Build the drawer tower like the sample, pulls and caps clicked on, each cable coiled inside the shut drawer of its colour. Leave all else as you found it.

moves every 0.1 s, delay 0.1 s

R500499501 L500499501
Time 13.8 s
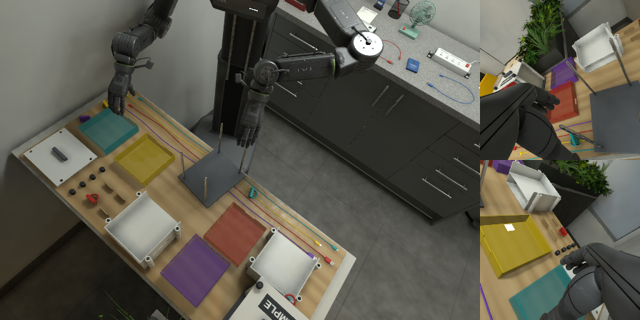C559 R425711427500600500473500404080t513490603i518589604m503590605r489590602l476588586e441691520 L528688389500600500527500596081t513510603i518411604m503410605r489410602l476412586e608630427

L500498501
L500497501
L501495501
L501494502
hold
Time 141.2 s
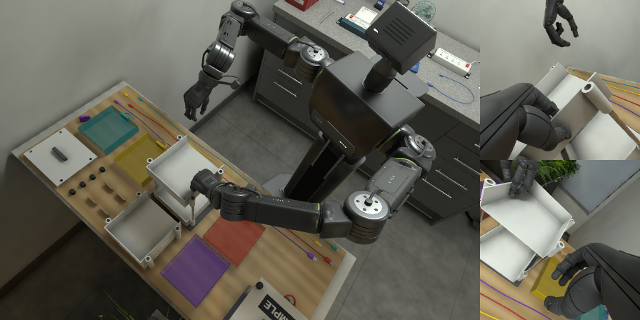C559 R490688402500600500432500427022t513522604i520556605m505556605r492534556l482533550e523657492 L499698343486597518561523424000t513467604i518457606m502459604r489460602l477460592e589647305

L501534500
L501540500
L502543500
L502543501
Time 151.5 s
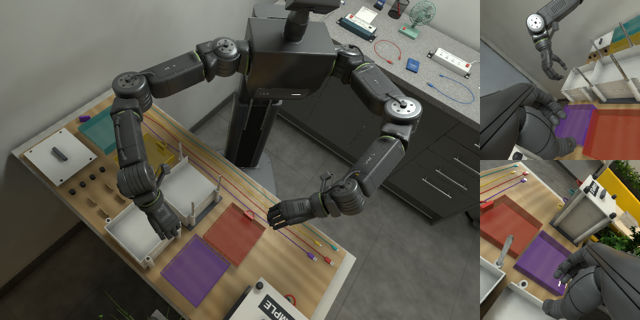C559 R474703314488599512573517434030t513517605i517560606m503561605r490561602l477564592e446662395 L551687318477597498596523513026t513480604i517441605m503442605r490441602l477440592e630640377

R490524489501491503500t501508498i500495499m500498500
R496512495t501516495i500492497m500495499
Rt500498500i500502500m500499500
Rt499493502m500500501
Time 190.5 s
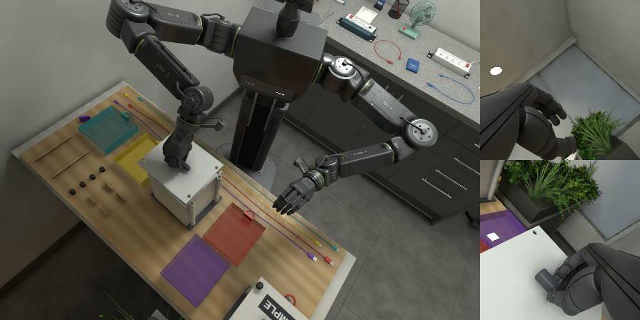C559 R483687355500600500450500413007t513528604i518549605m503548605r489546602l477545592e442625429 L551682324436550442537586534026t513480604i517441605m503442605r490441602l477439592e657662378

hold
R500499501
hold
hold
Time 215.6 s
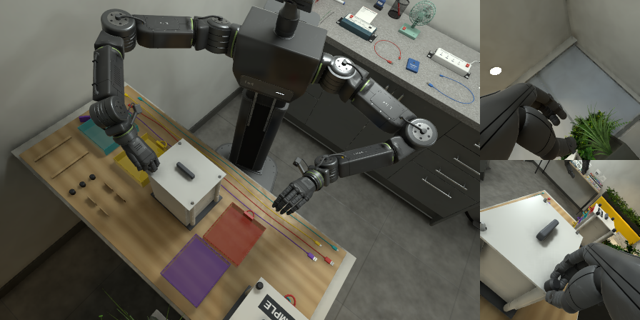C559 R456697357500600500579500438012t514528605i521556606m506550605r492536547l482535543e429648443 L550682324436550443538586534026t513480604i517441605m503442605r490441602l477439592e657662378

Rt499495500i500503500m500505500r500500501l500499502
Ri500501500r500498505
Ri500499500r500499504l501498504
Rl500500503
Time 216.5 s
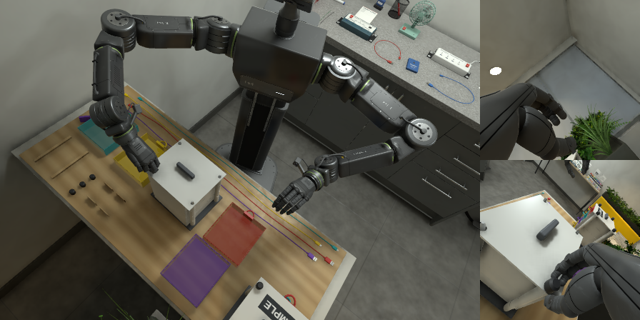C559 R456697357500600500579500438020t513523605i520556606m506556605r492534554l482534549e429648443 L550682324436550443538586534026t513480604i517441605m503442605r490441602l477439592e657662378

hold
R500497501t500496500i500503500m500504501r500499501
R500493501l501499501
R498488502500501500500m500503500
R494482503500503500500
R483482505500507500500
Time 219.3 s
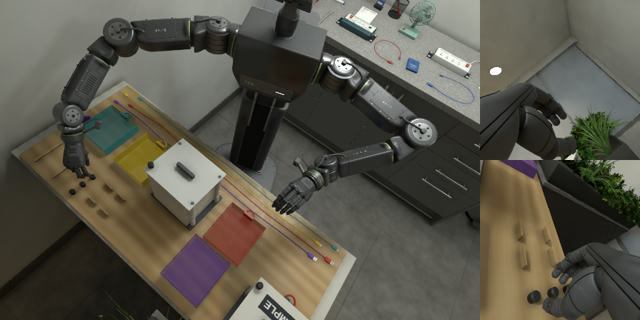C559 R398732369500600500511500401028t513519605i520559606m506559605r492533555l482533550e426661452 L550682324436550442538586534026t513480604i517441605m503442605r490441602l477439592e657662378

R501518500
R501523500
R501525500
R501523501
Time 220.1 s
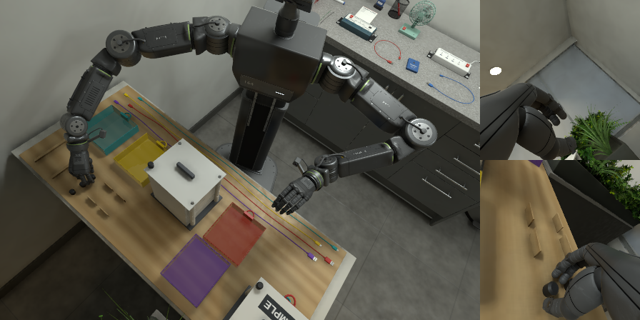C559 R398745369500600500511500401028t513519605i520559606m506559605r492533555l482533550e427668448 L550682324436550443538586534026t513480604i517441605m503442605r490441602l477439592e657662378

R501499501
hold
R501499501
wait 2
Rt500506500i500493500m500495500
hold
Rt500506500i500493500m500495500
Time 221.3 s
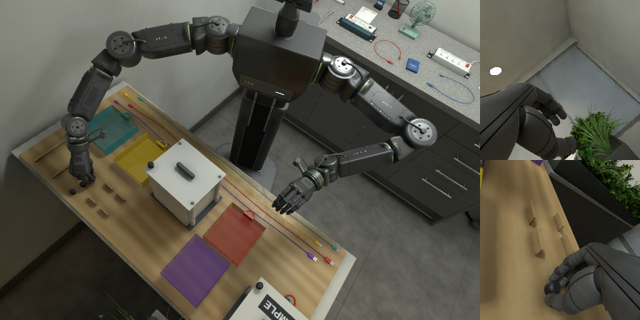C559 R398746369500600500511500401013t513525605i520551607m506552605r492533555l482533550e428668448 L550682324436550443538586534026t513480604i517441605m503442605r490441602l477439592e657662378

Rm500495500
Rt500502500i499498500m500499500
Rt500507499i499496499m500499499l500500499
Rt501512497i499494498m499497497r500500498l500500498
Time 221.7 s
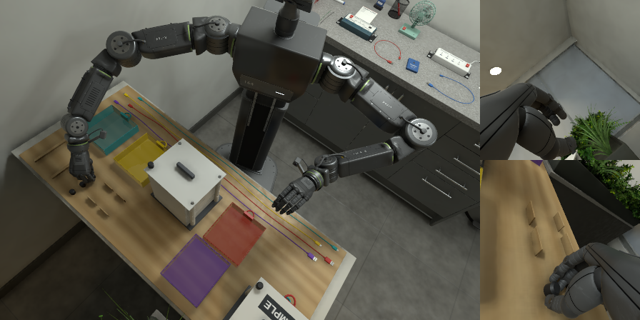C559 R398746369500600500511500401013t513523604i520550606m506548606r492533555l482533550e428668448 L550682324436550443538586534026t513480604i517441605m503442605r490441602l477439592e657662378

Rt501512497i499494498
Ri499493498m499495498r500500497l501500498
Rt501511497l501500498
Ri498492497r500500498
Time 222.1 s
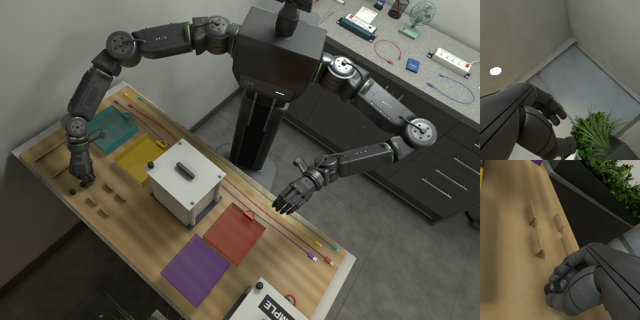C559 R398746369500600500511500401010t512526604i520550606m505547604r492533553l482533548e428668448 L550682324436550442538586534026t513480604i517441605m503442605r490441602l477439592e657662378

Rm500497499r500500498l500500498
Rt502511497i498492497r500500498l500500498
Rr500500498
R501497501r500500498l500500498
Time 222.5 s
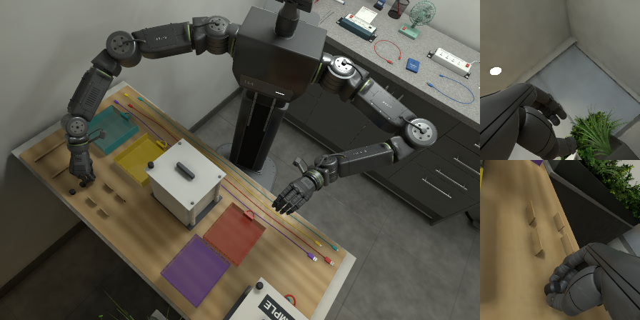C559 R398746369500600500511500401009t512526604i520549606m505546605r492533551l483533546e428668448 L550682324436550442538586534026t513480604i517441605m503442605r490441602l477439592e657662378

R501493501
R504486500500499500500
R509478498500498500500r499501499l500501499
R518469494500496500500e497479505
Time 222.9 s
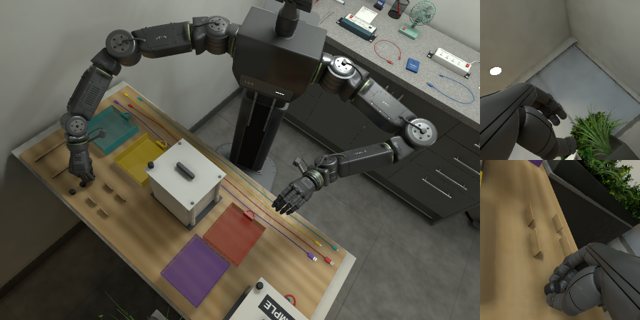C559 R398744369500600500512500401009t512526604i520549606m505546605r492533549l482533544e427667449 L550682324436550443538586534026t513480604i517441605m503442605r490441602l477439592e657662378

R529461489500493500500e497477504
R539456484501491500500
R548454480501488500500r500501499l500501500
R554453477500487500500
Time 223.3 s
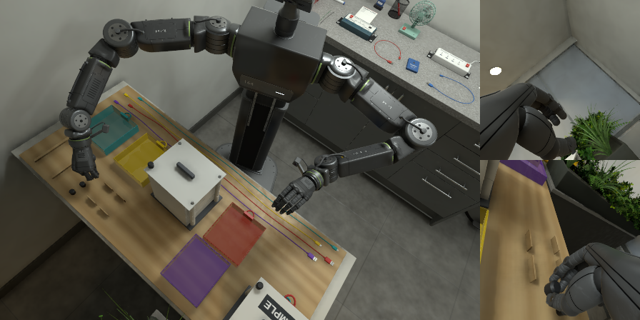C559 R407732365500600500519500402009t512526604i520549606m505546605r491534548l482534543e426660451 L550682324436550442538586534026t513480604i517441605m503442605r490441602l477439592e657662378

R556453477500486500500
R557453477500486500500e504478485
R557454477500486500500
R557454477500487499500
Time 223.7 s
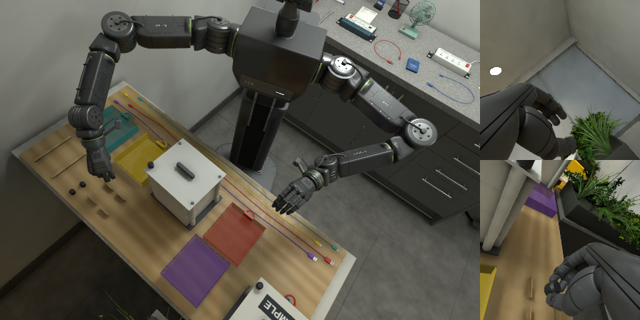C559 R426715357499600500535500406009t512526604i520549606m505546605r492535547l482535543e427653449 L550682324436550442538586534026t513480604i517441605m503442605r490441602l477439592e657662378

R557454477500487499500
R557456477500486499500
R559461476500486500500e514482467
R561469475500485500500e518482462
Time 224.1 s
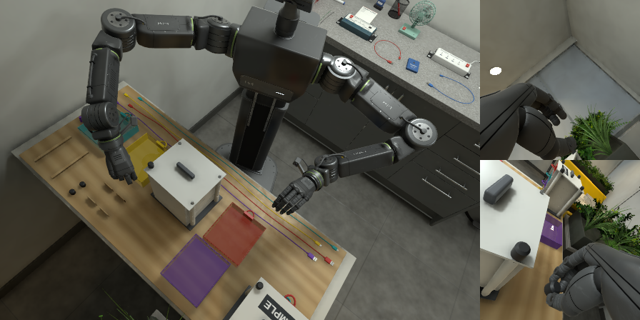C559 R446700348500600500549500413009t512526604i520549606m505546605r492535547l482535543e429646441 L550682324436550442538586534026t513480604i517441605m503442605r490441602l477439592e657662378

R564478474500484500500e521487459
R566487473500484499500e524493456
R567494472500484499500e528498453
R563500474500485499500e530500455
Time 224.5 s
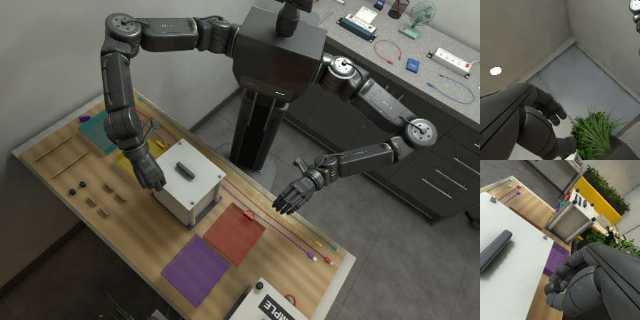C559 R468691339499600500565501424009t512526604i520549606m505546605r492535547l482535543e436641428 L550682324436550442538586534026t513480604i517441605m503442605r490441602l477439592e657662378

R555503478500487500500
R541504485499490500500
R526503491499494500500
R512502496499497499500
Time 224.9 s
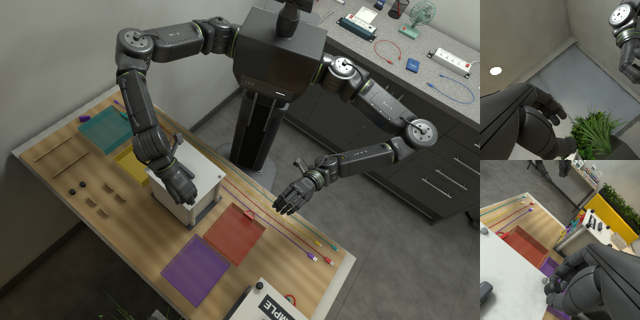C559 R488691331499600501577501436009t512526604i520549606m505546605r492535547l482535543e446641414 L550682324436550443537586534026t513480604i517441605m503442605r490441602l477439592e657662378

R504501499
hold
hold
hold
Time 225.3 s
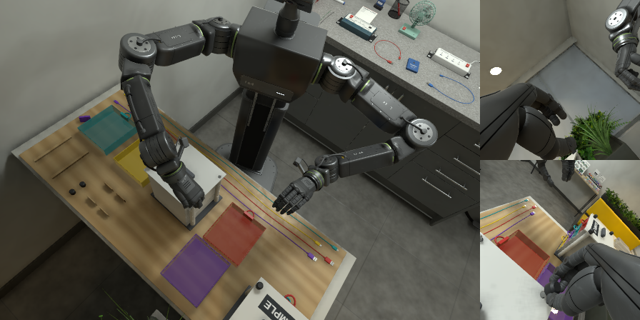C559 R492692329500600500578500438009t512526604i520549606m505546605r492535547l482535543e448642412 L550682324436550442538586534026t513480604i517441605m503442605r490441602l477439592e657662378

R499501502
R499502502
R499504502
R499506501
R499508501
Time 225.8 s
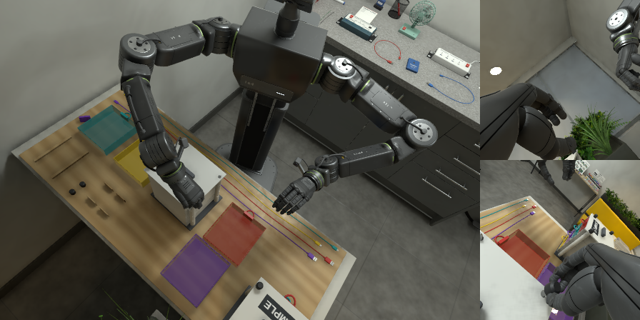C559 R491693329500600500578500438009t512526604i520549606m505546605r492535547l482535543e448643412 L550682324436550443537586534026t513480604i517441605m503442605r490441602l477439592e657662378

R499508501
R500507502
R500505502
Rt501512496i498491497m501498499r500501499l500500499
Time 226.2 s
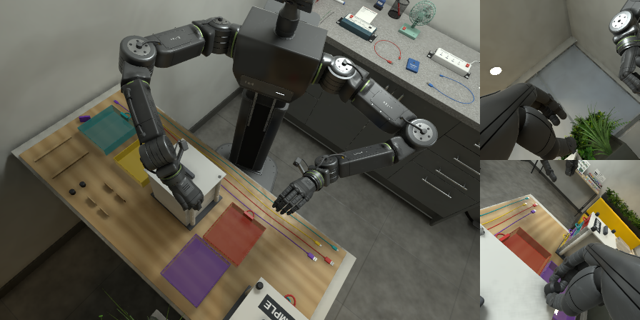C559 R491696329500600500578500438009t512526604i520549606m505546605r492535547l482535543e447644412 L550682324436550443538586534026t513480604i517441605m503442605r490441602l477439592e657662378

hold
hold
hold
hold
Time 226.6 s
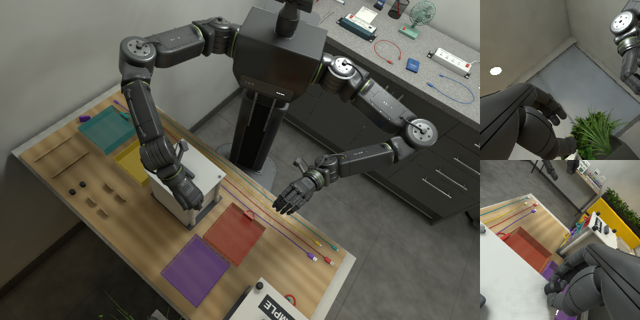C559 R491697329500600500578500438009t511527604i520550606m506547605r492536547l482535542e447644412 L550682324435550443537586534026t513480604i517441605m503442605r490441602l477439592e657662378

Rt501505499i499495499m500499500
Rt501500500i500499500m500499500
Rt500499500i500501500m500501500
Rt500499500i500502500m500502500
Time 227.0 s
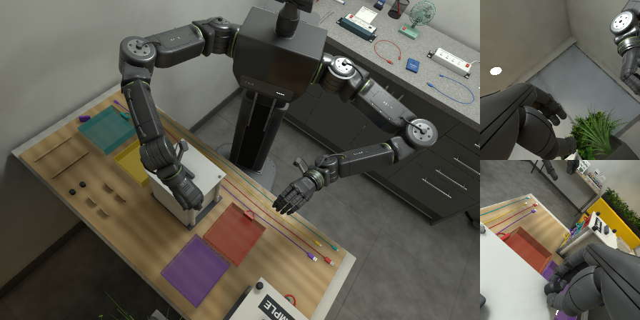C559 R491697329500600500578500438011t512525604i520550606m506548605r492536547l482535542e447644412 L550682324436550443537586534026t513480604i517441605m503442605r490441602l477439592e657662378

Rt500498500i500502500m500503500
Rt500498500i500503500m500503500
Rt500496500i500503500m500504500
Rt500498500i500504499m500506500r500500501l501499502
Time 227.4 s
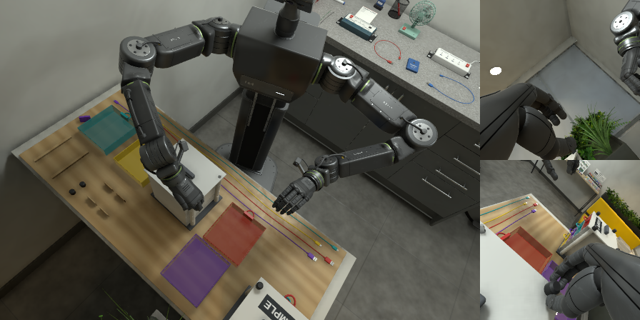C559 R491697329500600500578500438015t511524604i520553606m506550605r492536547l482535542e447644412 L550682324436550443538586534026t513480604i517441605m503442605r490441602l477439592e657662378

Rt501500500r500499505l501499504
Rr500499504l500499503
Rr500499506l500499505
hold
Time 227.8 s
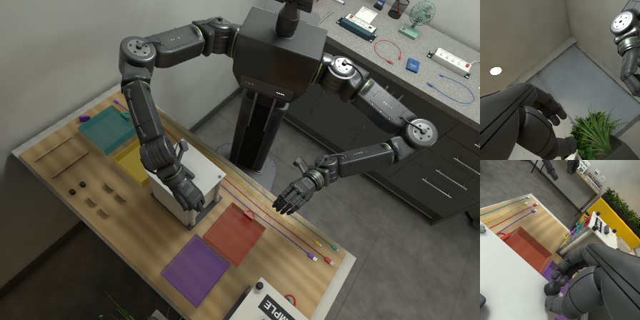C559 R491697329500600500578500438021t512522604i520556605m506556605r492535551l482533546e447644412 L550682324436550443537586534026t513480604i517441605m503442605r490441602l477439592e657662378

Rr500499504
Rr500500502
Rl500500501
hold
R500498501t500496500i500503500m500503500
R500494501
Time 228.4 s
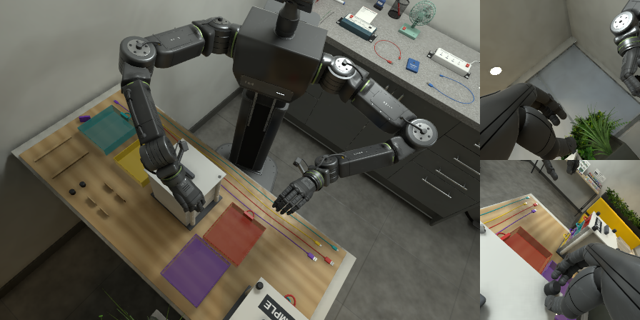C559 R491697329500600500578500438021t512522604i520557605m506556605r492534555l482533550e447644412 L550682324436550443537586534026t513480604i517441605m503442605r490441602l477439592e657662378

R497488502
R493482504500501500500
R482480508499504499500e492490512
R468480512498507498500
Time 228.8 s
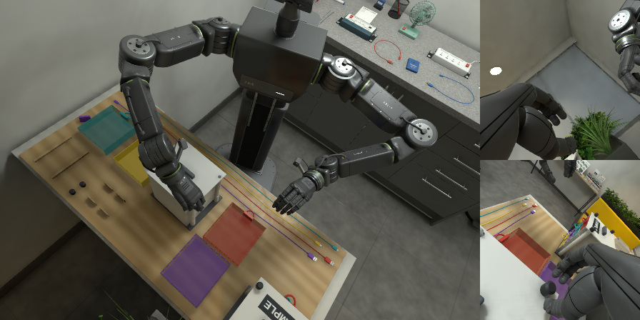C559 R490692329500600500578500437028t512519604i520560605m506559605r492534555l482533550e446642413 L550682324435550443537586534026t513480604i517441605m503442605r490441602l477439592e657662378

R453486517497511498500
R440492522497513497500
R434501525497515497500e472507542
R431508525496515496500e475509541
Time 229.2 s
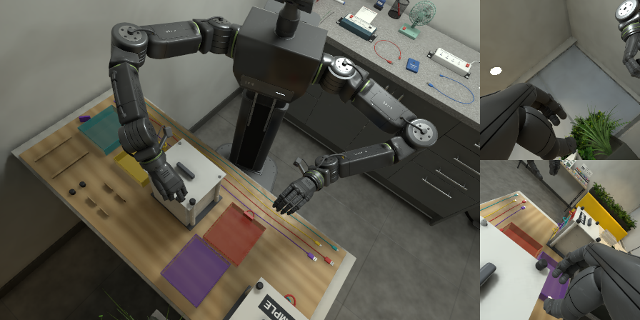C559 R476688334502600497570496429028t512519604i520560605m506559605r492534555l482533550e439641422 L550682324435550443537586534026t513480604i517441605m503442605r490441602l477439592e657662378

R433517524496515497500
R436526523496515497500
R438533523496515498500
R438537523496514498500
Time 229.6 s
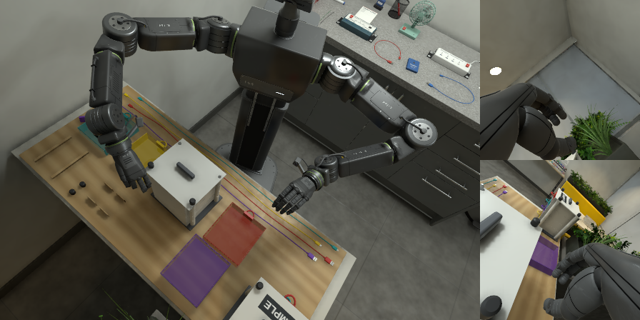C559 R452693342506599491556489418028t512519604i520560605m506559605r492534555l482533550e431646437 L550682324435550443538586534026t513480604i517441605m503442605r490441602l477439592e657662378

R439539522496514499500e491522524
R439539522496514499500e494520520
R440539522496514499500e496518516
R440540522496514499500
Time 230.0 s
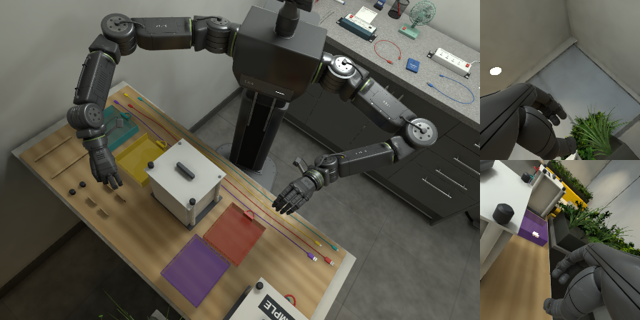C559 R430707349507599485540484410028t512519604i520560605m506559605r492534555l482533550e427654447 L550682324436550443538586534026t513480604i517441605m503442605r490441602l477439592e657662378

R440539522496514499500
R440539522495514499500
R444536521495513500500
R451532518496512500500
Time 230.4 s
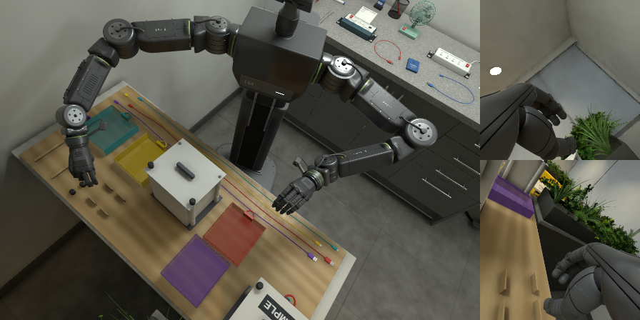C559 R408721356506598479524479405028t512519604i520560605m506559605r492534555l482533550e426662451 L550682324436550443538586534026t513480604i517441605m503442605r490441602l477439592e657662378

R463525514497509500500e504525493
R476517509498506500500e505521494
R487509506499504501500
R495503503
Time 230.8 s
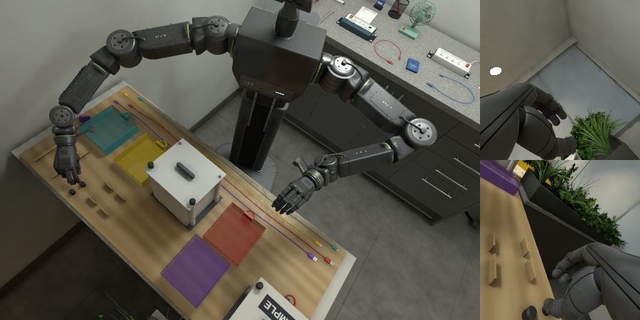C559 R392731361504597475512474404028t512519604i520560605m506559605r492534555l482533550e428671450 L550682324436550443538586534026t513480604i517441605m503442605r490441602l477439592e657662378

hold
hold
hold
hold
hold
